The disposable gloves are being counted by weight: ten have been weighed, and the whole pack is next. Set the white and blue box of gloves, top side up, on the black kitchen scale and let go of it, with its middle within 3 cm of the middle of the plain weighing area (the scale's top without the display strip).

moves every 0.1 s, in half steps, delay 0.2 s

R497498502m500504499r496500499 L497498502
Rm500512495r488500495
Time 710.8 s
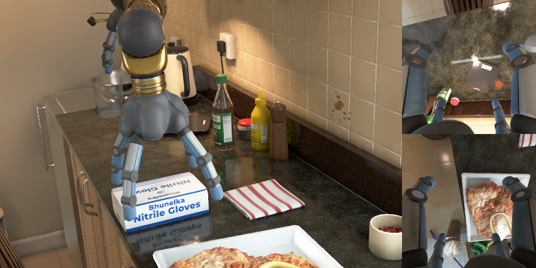C520 R474613496505600502586496450195t500390679i609500679m500609679r391500679e455535597 L437604712502600492416506554196t500610679i610500679m500390679r390500679e373539801

Rm500512495r488500495
Rm500509495r491500495
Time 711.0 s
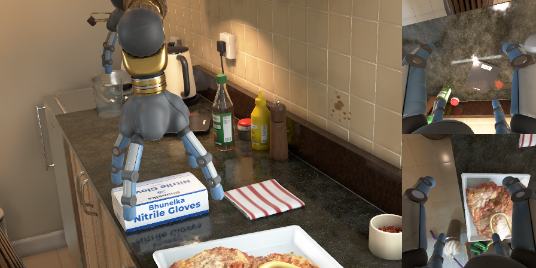C520 R474613496505600502586496450195t500390679i609500679m500611678r389500678e455535597 L437604712502600492416506554196t500610679i610500679m500390679r390500679e373539801

Rm500507495r493500495
Rm500506496r494500496
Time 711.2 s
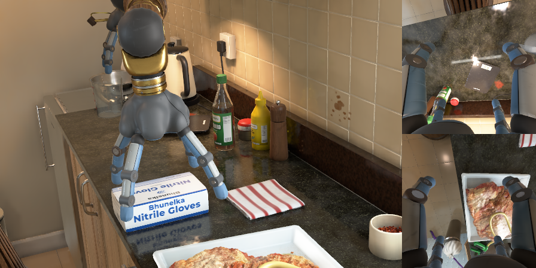C520 R474613496505600502586496450195t500390679i609500679m500620675r380500675e455535597 L437604712502600492416506554196t500610679i610500679m500390679r390500679e373539801

Rm500508494r492500494
Rm500509494r491500494
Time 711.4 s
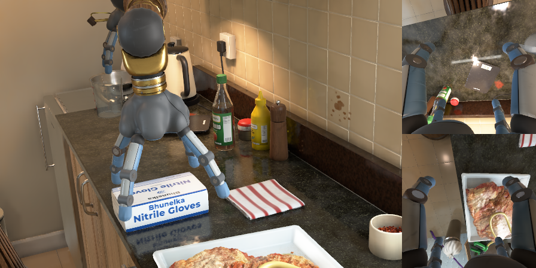C520 R474613496505600502586496450195t500390679i609500679m500623672r377500672e455535597 L437604712501600492416506554196t500610679i610500679m500390679r390500679e373539801

Rm500509494r491500494
Rm500510493r490500493
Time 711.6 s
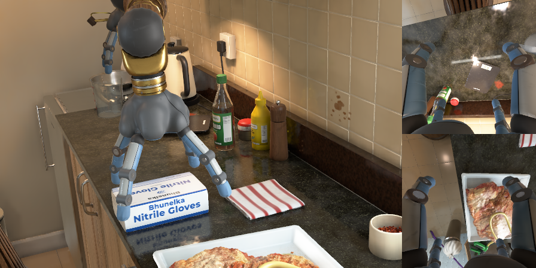C520 R474613496505600502586496450195t500390679i609500679m500627669r373500669e455535597 L437604712501600492416506554196t500610679i610500679m500390679r390500679e373539801

hold
hold
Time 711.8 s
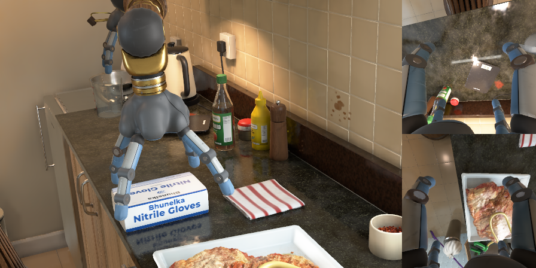C520 R474613496505600502586496450195t500390679i609500679m500633666r367500666e455535597 L437604712501600492416506554196t500610679i610500679m500390679r390500679e373539801

Rm500502498r498500498
hold
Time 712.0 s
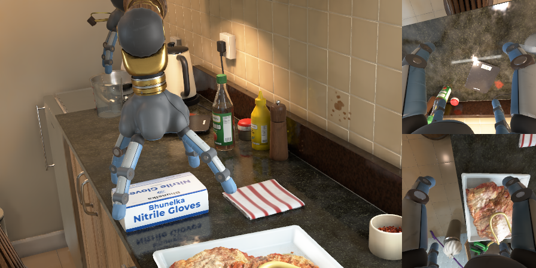C520 R474613496505600502586496450195t500390679i609500679m500638662r362500662e455535597 L437604712501600492416506554196t500610679i610500679m500390679r390500679e373539801

R496496501
R494494502t500501500
hold
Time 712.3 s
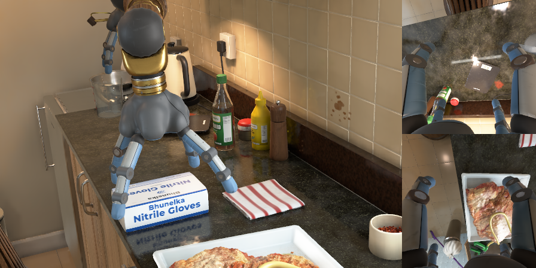C520 R474613496505600502586496450195t500390679i609500679m500639661r361500661e455535597 L437604712501600492416506554196t500610679i610500679m500390679r390500679e373539801

hold
hold
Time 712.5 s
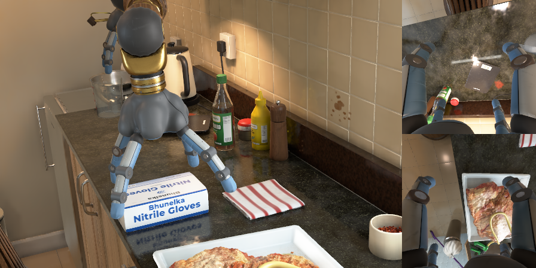C520 R474613496505600502586496450195t500391679i609500679m500638661r362500661e455535597 L437604712501600492416506554196t500610679i610500679m500390679r390500679e373539801

R502494503492494506500 L493500504
R509490506483486514500 L490500507
R516488513476478521500 L488498508
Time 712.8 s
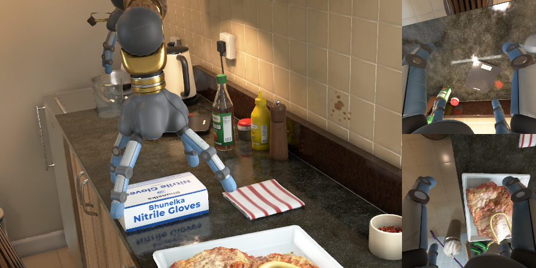C520 R474613496505600502586496450195t500391679i609500679m500638661r362500661e455535597 L437604712501600492416506554196t500610679i610500679m500390679r390500679e373539801

R519486514469474525500 L488498511
R522484514464472529500 L487500509
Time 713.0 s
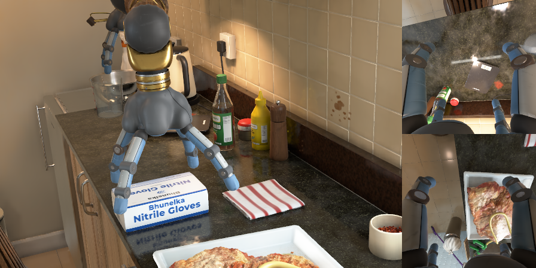C520 R475612496501600496589498454195t500391679i609500679m500638661r362500661e455536601 L437604712502600492416506554196t500610679i610500679m500390679r390500679e372539801

R522486514462470530500e462550559 L487498509
R523490513462468530500 L487498509
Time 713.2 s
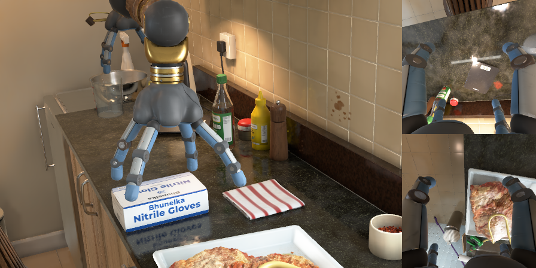C520 R476611497494599488592501461195t500391679i609500679m500638661r362500661e453540608 L436604713502600492416506554196t500610679i610500679m500390679r390500679e371539802

R522492514462468530500 L485498510
R522490514459470529500 L482500509
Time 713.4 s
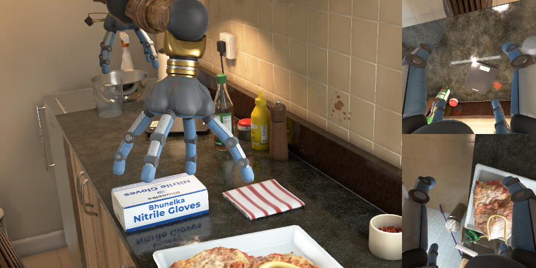C520 R480609498483594470596509473195t500391679i609500679m500638661r362500661e450545614 L435604714502600491416506554196t500610679i610500679m500390679r390500679e370539803

R520490516459470529500 L483500511
R518492517461470528500 L483498511
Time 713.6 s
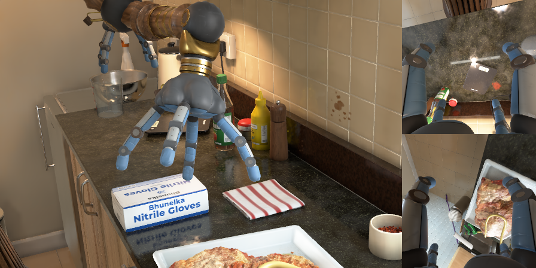C520 R482608498478589459597515481195t500391679i609500679m500638661r362500661e445550620 L434604715502600491416506554196t500610679i610500679m500390679r390500679e368539804

R516492516461468528500 L484498513
R514492517460468527500 L483498514
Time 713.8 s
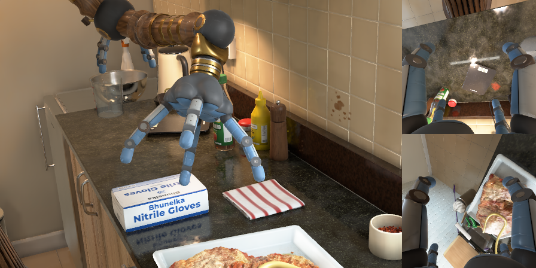C520 R485606500474576440596526491195t500391679i609500679m500638661r362500661e439556624 L432604716502600492416506554196t500610679i610500679m500390679r390500679e367539804

R512494518460468527500 L482498512
R509494518461468528500 L480500513
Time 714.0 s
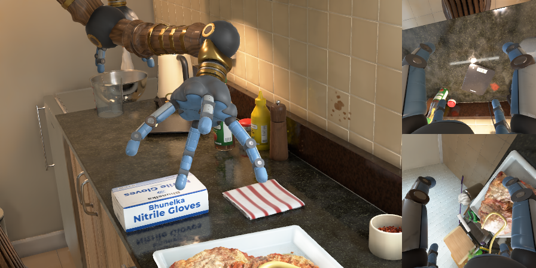C520 R487605501474563427593536498195t500391679i609500679m500638661r362500661e432561626 L431604717502600492416506554196t500610679i610500679m500390679r390500679e365539806

R508494519461468528500 L480500513
R508494519460468527500 L482498512
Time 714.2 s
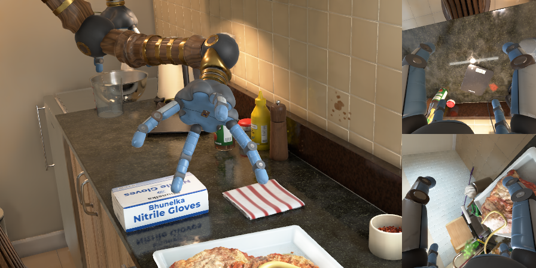C520 R489604502478549416589546503195t500391679i609500679m500638661r362500661e424567628 L429604719502600491416506554196t500610679i610500679m500390679r390500679e363539807

R505496518460468527500 L482498512
R502496521463468527500 L482500512
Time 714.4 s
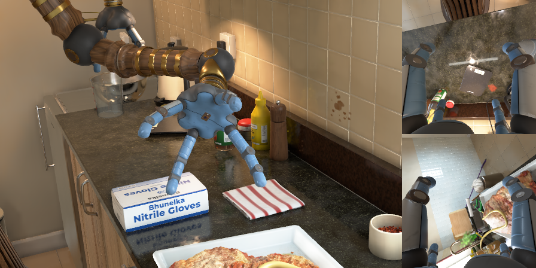C520 R491603504484534408582556507195t500391679i609500679m500638661r362500661e415572627 L427604720502600492416506554196t500610679i610500679m500390679r390500679e361539808

R500494522463466527500 L480500513
R498494523463466527500 L480500513
